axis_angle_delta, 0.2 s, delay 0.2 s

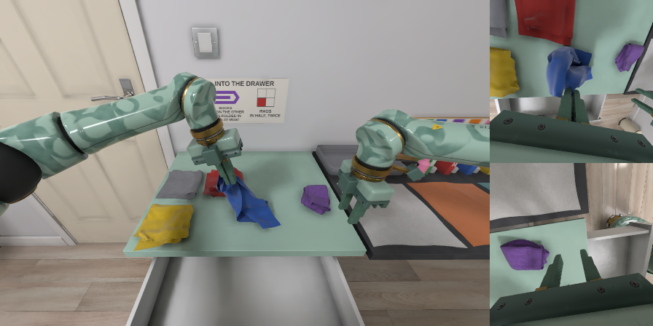R 546 -256 855, 0 1 -100, -100 -8 0, 34. L 599 36 917, 0 -30 -96, -9 -95 29, 3. Base. Head 0 34. Camera 238 0 1213, 82 0 -57, 0 -100 0

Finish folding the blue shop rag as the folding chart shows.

right position: 0.5 2.4 -0.5; rotation: 0.84 0.08 -0.53 1.4
left position: 0.3 4.0 -4.2; rotation: -0.98 0.09 0.18 1.7; gripper: 0.2
base: 0.0 0.0 0.0
head: 0.0 0.1
